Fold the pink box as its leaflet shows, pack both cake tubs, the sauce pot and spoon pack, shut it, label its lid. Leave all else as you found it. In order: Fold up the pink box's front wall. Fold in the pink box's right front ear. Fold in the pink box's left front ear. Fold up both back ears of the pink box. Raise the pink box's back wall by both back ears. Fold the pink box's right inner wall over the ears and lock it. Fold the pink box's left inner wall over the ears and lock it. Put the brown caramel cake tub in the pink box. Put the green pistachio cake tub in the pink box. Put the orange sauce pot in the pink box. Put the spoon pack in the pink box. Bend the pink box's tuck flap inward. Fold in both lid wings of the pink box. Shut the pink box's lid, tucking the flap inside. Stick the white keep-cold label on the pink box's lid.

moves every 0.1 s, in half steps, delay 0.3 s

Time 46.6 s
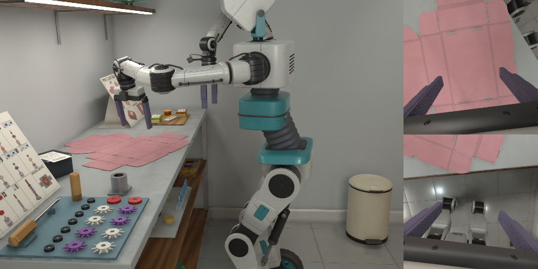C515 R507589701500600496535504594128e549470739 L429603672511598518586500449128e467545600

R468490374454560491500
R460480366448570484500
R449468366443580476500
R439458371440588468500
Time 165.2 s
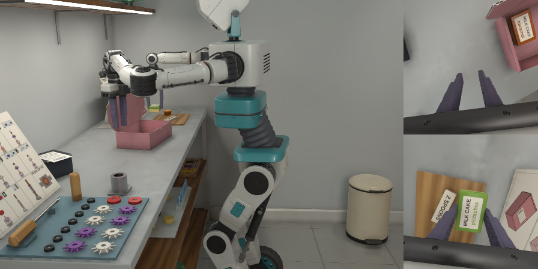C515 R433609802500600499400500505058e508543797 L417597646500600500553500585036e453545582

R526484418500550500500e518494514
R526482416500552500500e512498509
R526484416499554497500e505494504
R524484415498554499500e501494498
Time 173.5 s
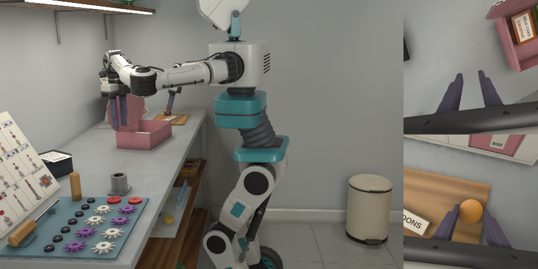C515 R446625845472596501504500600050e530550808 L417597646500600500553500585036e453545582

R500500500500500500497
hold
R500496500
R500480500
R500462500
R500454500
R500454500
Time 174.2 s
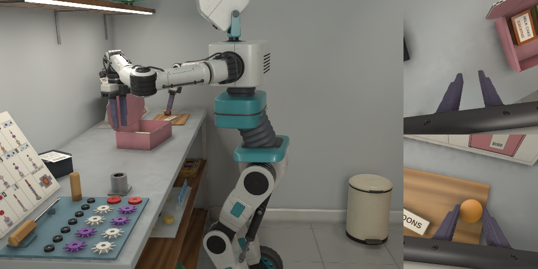C515 R446624845473596501504500600048e530550808 L417597646500600500553500585036e453545582

R500456500
R500458500
R500474500e499482502
hold
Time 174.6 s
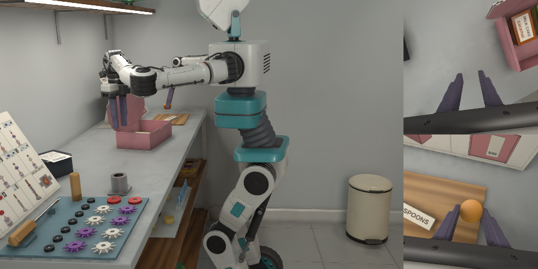C515 R446614845472596501504500600048e531547809 L417597646500600500553500585036e453545582

hold
hold
R501494449500488500500
R500490395500474500500
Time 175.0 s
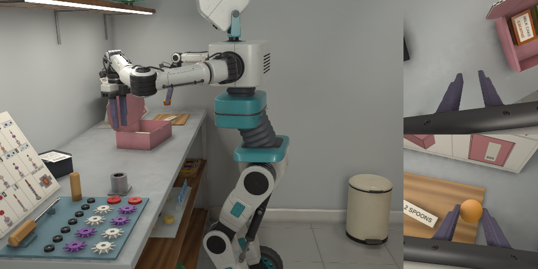C515 R446610845472596501504500600048e531544809 L417597646500600500553500585036e453545582

R503486377500470500500
R504488375500470500500
R504490375500470500500
R503488377498470499500e502496501
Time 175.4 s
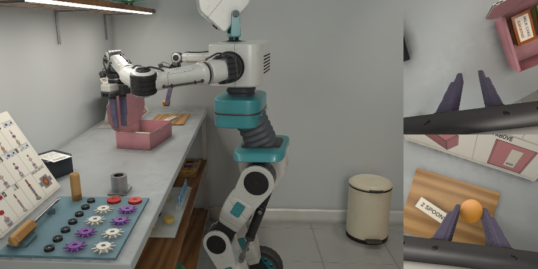C515 R446608830472596498491500600048e536544811 L417596646500600500553500585036e453545582

R503486377498470499500e492490499
R503488377498470499500
R503490377498470499500
R503488377498470499500
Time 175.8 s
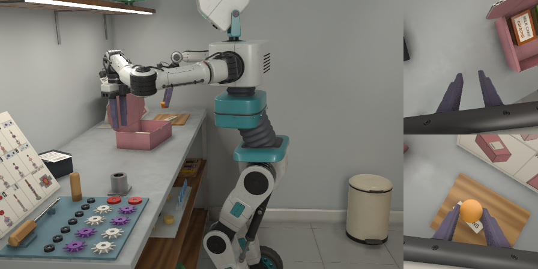C515 R446606803474596492469499595048e540544812 L417596646500600500553500585036e453544582

R503488377498470499500
R502488379498468499500
R498490383498464499500e447494482
R491492385498462499500
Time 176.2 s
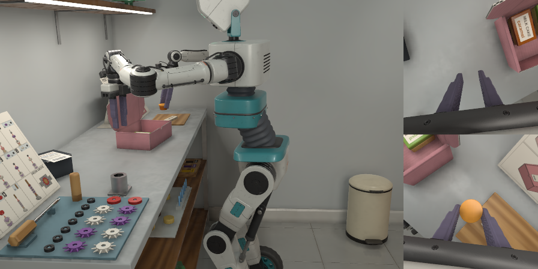C515 R447603775476596486448499586048e535543810 L417597646500600500553500585036e453544582

R485496389500458500500
R479500395500452500500
R473504399498448499500
R473512408497450501500
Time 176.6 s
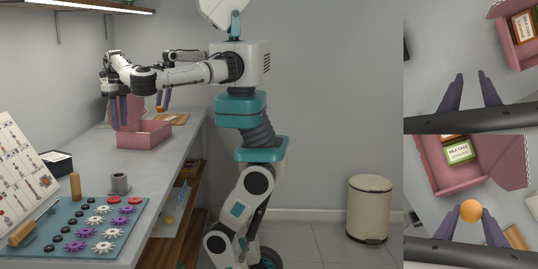C515 R446601749482596480427500568048e523543806 L417597646500600500553500585036e453544582

R479536432499464502500e453514460
R487560461499478502500e470520471
R494578483499490502500
R500586496
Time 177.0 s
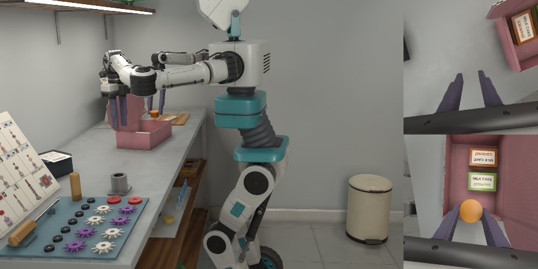C515 R441603728490596474407500536048e506545795 L417597646500600500553500585036e453544582

R500574500500500500500
R499552502500500500509
R499526502
hold
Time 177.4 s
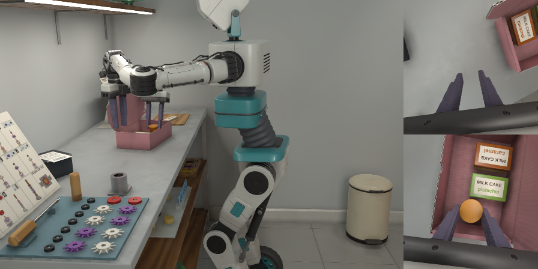C515 R440621724492596474404500529048e502552791 L417597646500600500553500585036e453544582

R500500500
hold
hold
R500452500
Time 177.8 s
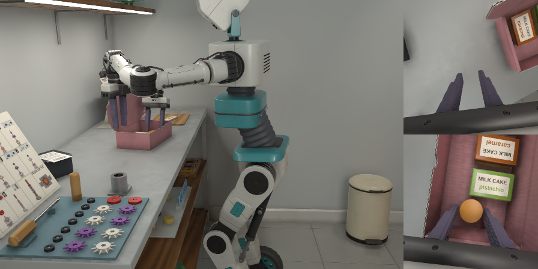C515 R440626725492596474404500529057e503555790 L417597646500600500553500585036e453544582

R500404500500500500503
R502392505500504500500e500446511
R506408513501510498517
R511436532502526494500
R517466550503540493519
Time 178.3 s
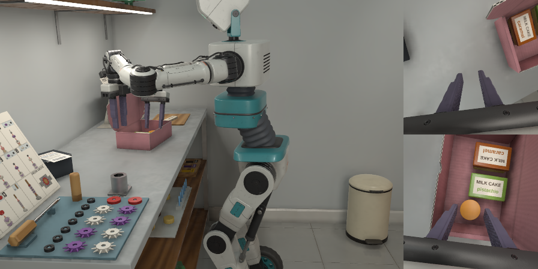C515 R439615725492596474404500530060e502551791 L417597646500600500553500585036e453544582

R520484564504550491500
R524492570504554489516
R524496571504554489500
R522498577504554491509e539490526
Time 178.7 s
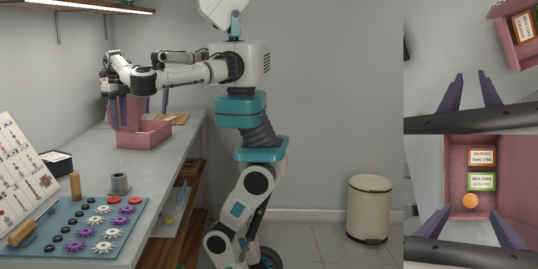C515 R442601731490597477412502547097e506543795 L417597646500600500553500585036e453544582

R519502585504554491500e541486527
R516506592506554490500
R513512599506552490500
R511514605504552491500
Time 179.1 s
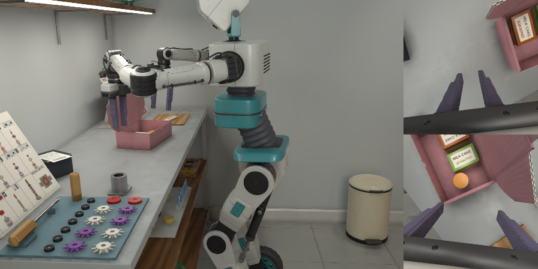C515 R447599747489598484439506579122e515541802 L417597646500600500553500585036e453544582

R509516609504550491500
R508518611505550491503
R507518610505550491500
R508518612505550491500e513498505
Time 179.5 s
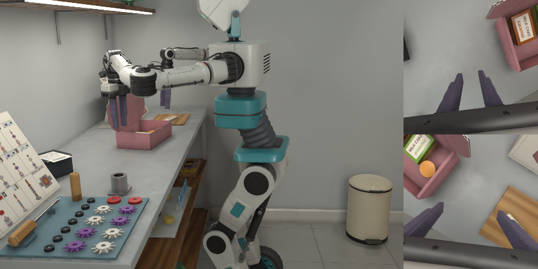C515 R450602769491599492477506597122e524540807 L417596646500600500553500585036e453545582

R508518611505550491500e506496502
R507516604505548491500e498498499
R504510562504528495500
R501502520503508499500
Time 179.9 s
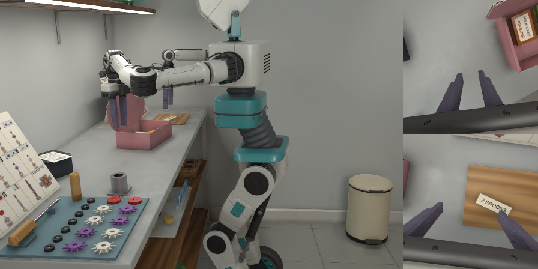C515 R452605794496600497516503599125e529541808 L417596646500600500553500585036e453544582

hold
hold
hold
hold
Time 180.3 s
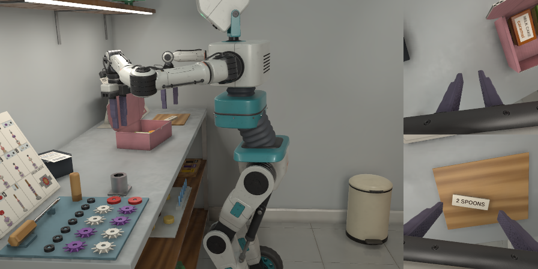C515 R453608809500600500538500592125e528541808 L417597646500600500553500585036e453545582

R498530499
R500560500
R503566499500502500500
R501556498
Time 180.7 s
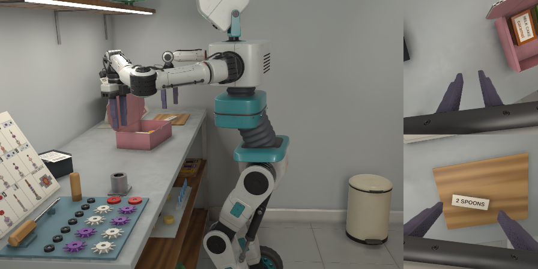C515 R453608809500600500538500592125e528541808 L417596646500600500553500585036e453545582

R501548498
R500542500
R500524500
hold
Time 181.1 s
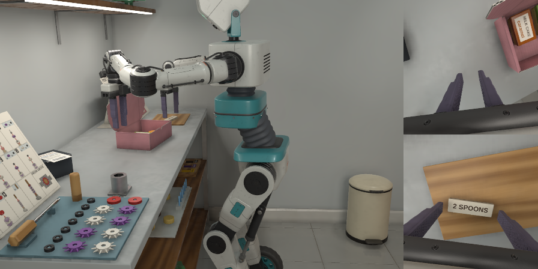C515 R453622808500600500539500592125e528546808 L417596646500600500553500585036e453545582

R500500500
R500500500500500500497
hold
hold
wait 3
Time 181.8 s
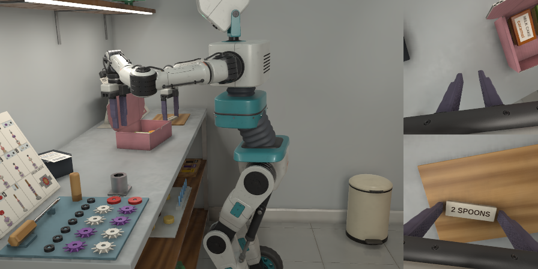C515 R453626808500600500539500592125e528548808 L417597646500600500553500585036e453545582

R500500500500500500497
hold
R500500500500500500497
hold
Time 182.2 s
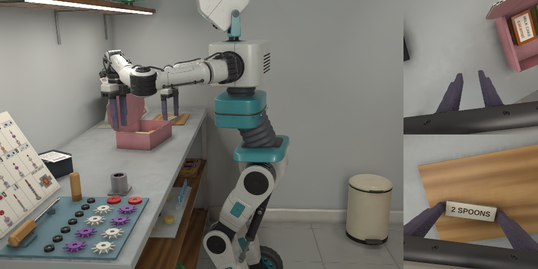C515 R453626808500600500539500592119e528548808 L417597646500600500553500585036e453545582

R500500500500500500497
hold
R500500500500500500497
hold
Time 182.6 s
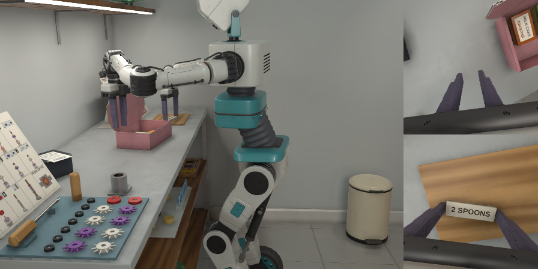C515 R453626808500600500539500592113e527548808 L417597646500600500553500585036e453545582

R500500500500500500497
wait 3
R500496500500500500497
R500480500
R500462500
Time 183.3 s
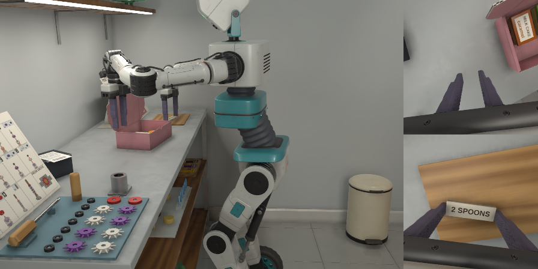C515 R453626808500600500539500592109e527548808 L417597646500600500553500585036e453545582

R500456500
R500456500e499480502
R500454500e499476502
R500458500
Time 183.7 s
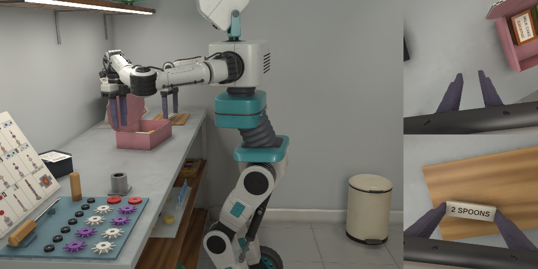C515 R453621808500600500539500592108e528547808 L417597646500600500553500585036e453545582

R500476500
hold
hold
hold
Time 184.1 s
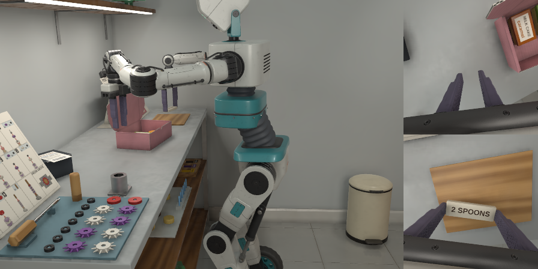C515 R453612808500600500539500592108e528542808 L417597646500600500553500585036e453544582

R500500500
R502496473
R504488422500498500500
R505482388500496500500
R506480380500496500500
R506482380498496499500e474492490
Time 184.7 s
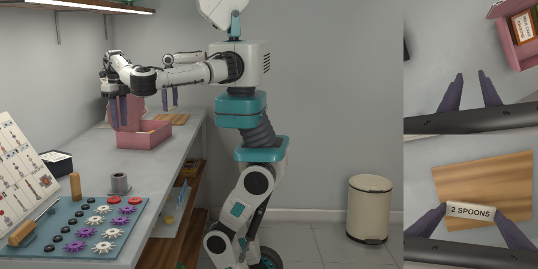C515 R453611806500600500539500592108e528542808 L417597646500600500553500585036e453544582

R506482380e465486486
R506482380498496499500
R503484381
R497486381498496499500
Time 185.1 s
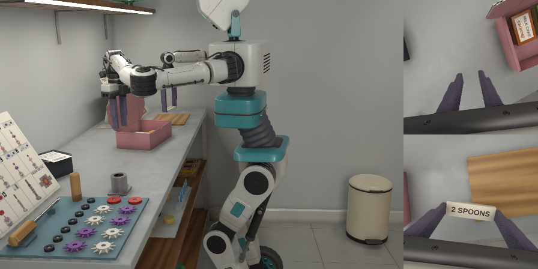C515 R455607780500600501536500593108e525541807 L417597646500600500553500585036e453544582

R490490382
R483494384498498499500
R474498385498496499500e425496434
R468500384e428494427
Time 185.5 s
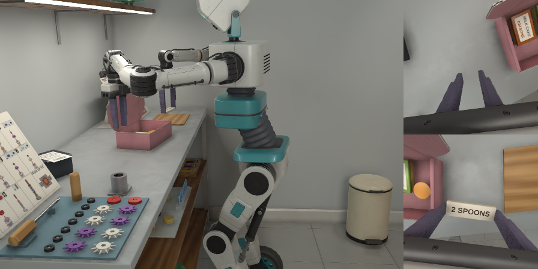C515 R455603754500600500534500594108e513540801 L417596646500600500553500585036e453545582

R465502386499498502500e429496417
R465504386499498502500
R464504387499496502500
R472522407
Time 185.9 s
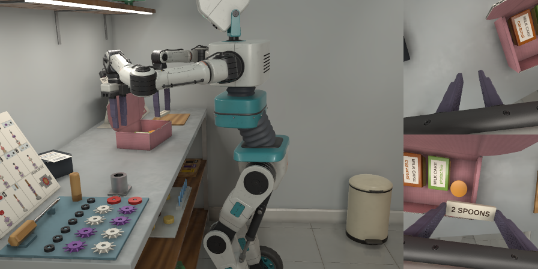C515 R450603728500600500532500595108e497539786 L417596646500600500553500585036e453544582

R481548439
R488570470
R495586490e498540489
R499582497e501534496
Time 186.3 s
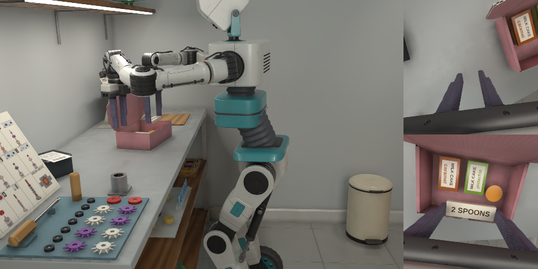C515 R443605704500600501530499595108e484540766 L417597646500600500553500585036e453544582

R500564500
R500540500500500500509
hold
R499502502
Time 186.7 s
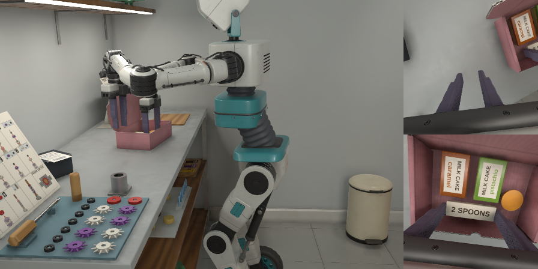C515 R441622700500600500530500595108e483548762 L417597646500600500553500585036e453544582

hold
hold
hold
R500448500
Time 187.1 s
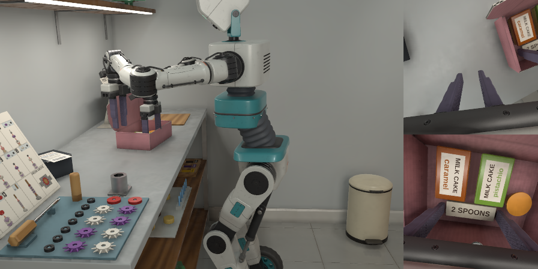C515 R441627700500600500530500595117e483551761 L417596646500600500553500585036e453544582

R500396500498498499497
R500382504497496501500
R501392513497490503500e506444524
R502410533490474509483
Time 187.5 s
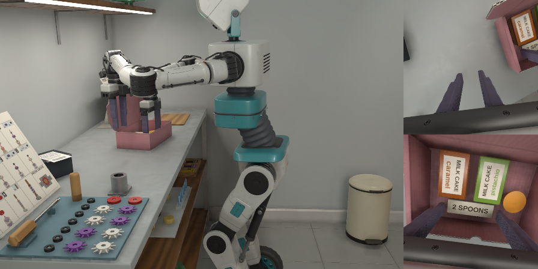C515 R441619700500600500530500595117e483549762 L417597646500600500553500585036e453545582

R503428553483460515466
R504440566479452520500
R505440569479448522482 L497498503500504500500
R508442568479446520500 L486494509504524501500
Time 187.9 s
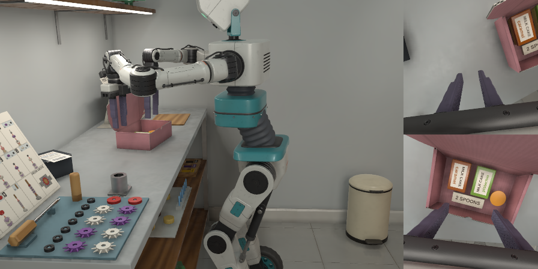C515 R441597705495600494515507599087e485538769 L417597646500600500553500585036e453544582

R506444567479446520484 L474488518509546504500
R504444566479448522500 L467486524512556502500
R501444565480448524491 L467486524512558502500
R489446562478450528500 L467486524511558504500
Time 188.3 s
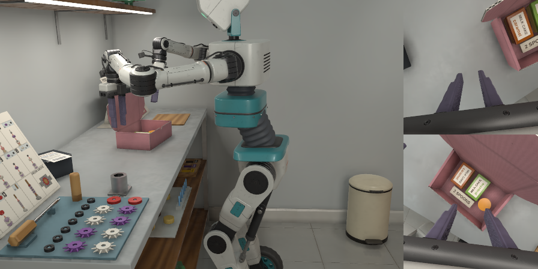C515 R443584720485595473474523594052e500538790 L415596647500600502564499577036e453544583

R476452557479454531500 L467486524511558504500
R460456553480456535500 L467486524511558504500
R449460549478458539500 L468486522511558504500
R443464547477462543500 L468486522511558504500
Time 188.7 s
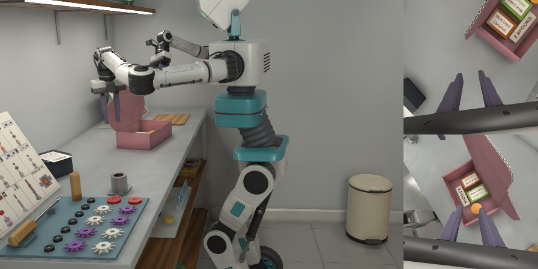C515 R441571734481585451436527572036e514542801 L407592652501599511591495542036e451544586

R444464540477464543500 L472486523511556504500
R449472521482470536500e467508479 L476486527509550504500
R454486497487478527500e466502476 L483488532507542503500e488490536
R464500465493488517500 L496494543506528502500e491490533
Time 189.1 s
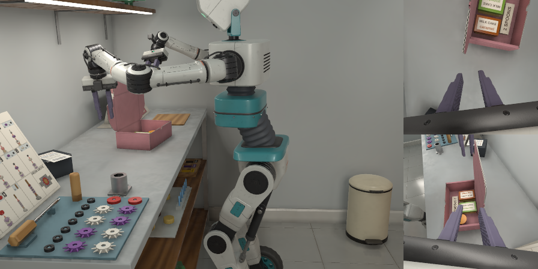C515 R430562745476568430411514544036e515546802 L400589658505598519600495498036e448543592

R473510436498496506464 L509496555504514501465
R477518427 L517500560
R477518431 L516500558
R486510458 L511500537
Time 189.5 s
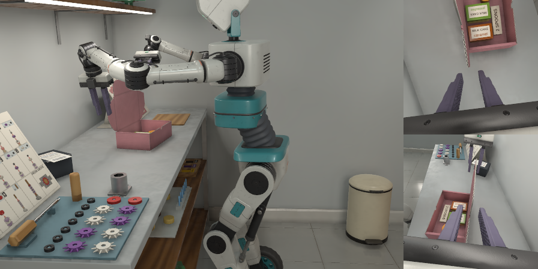C515 R421560742477557421404502529036e508548796 L398587666509597522596497471036e445541601

R497502486
hold
L500500500
hold
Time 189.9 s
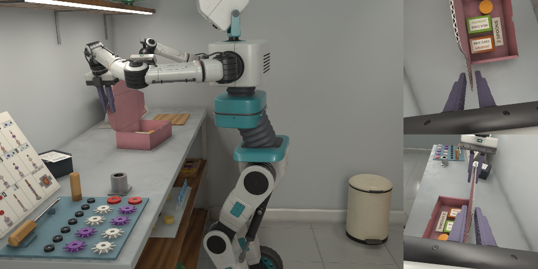C515 R417563730477557421404502529007e503550792 L401587676509597522595498470011e444541608

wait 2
R507502498508500524500
R515502495514500546500
R519504496518500554500e568524546
R517506496517500556500
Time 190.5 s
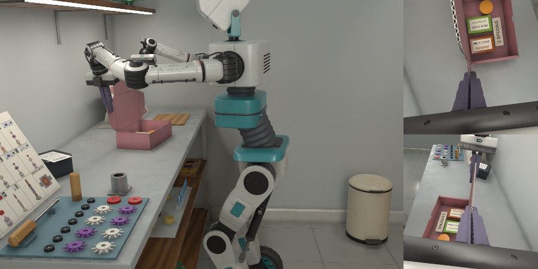C515 R418563730475557422405499530002e503550792 L401587676509597522595498470002e444541607

R514508497517500556500
R514510497517500556500
R511512498517500556500
R511514498517500556500
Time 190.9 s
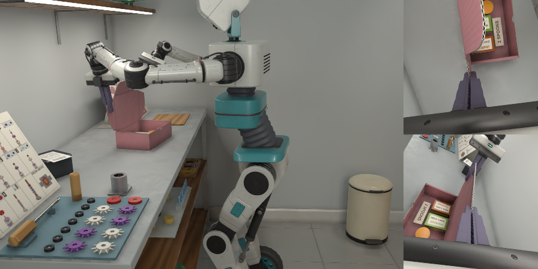C515 R422564729452552429414457527002e517556801 L401587676508597522595499470002e444542607

R509514499517500556500
R507516498517500556500e555520508
R504516500518500554500e548522504
R504516500518500554500
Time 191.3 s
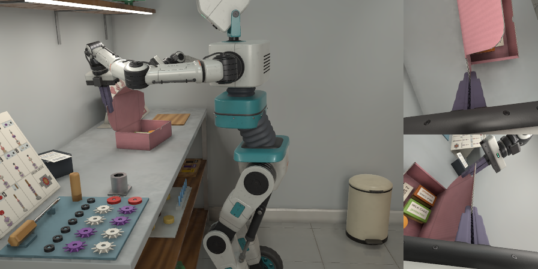C515 R425566728433536435440422519002e531563806 L401587676508597522595499470002e444542607

R503514499515500549500
R503512499514502542500
R501510498513500539500e522574466
R498510499513500539500e525620430
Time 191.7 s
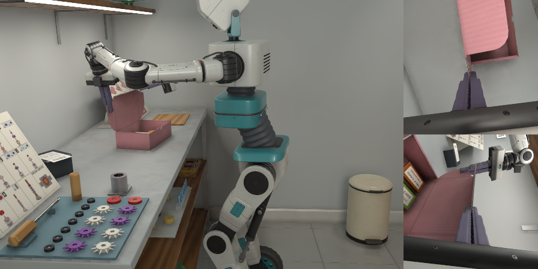C515 R426570727423514438477403507002e542568806 L401587676509597522595498470002e444541607

R498510499512500541500e525638398
R498506499508502529500e516592420
R499496497498502495500
R499486497490502470533
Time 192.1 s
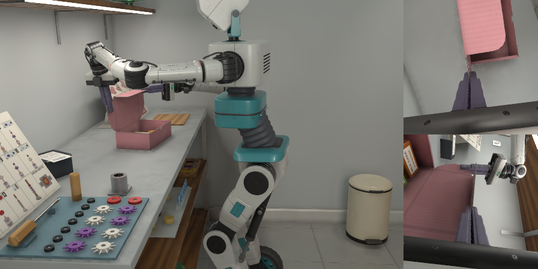C515 R426573727422497438506400498002e547584798 L401587676509597523595498470002e444542607

R500484500487500461500e476408568
R497484501486500458500
R496484500486500458500
R496484500486500458500
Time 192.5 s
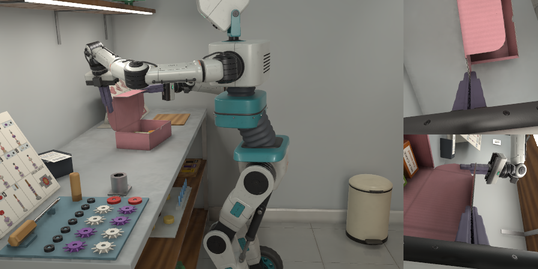C515 R426572727421502439497400501002e548586797 L401587676509597523596498470002e444542607

R505486515486500458500
R523482545490500466500
R539480571491502473500
R543484577493502474500
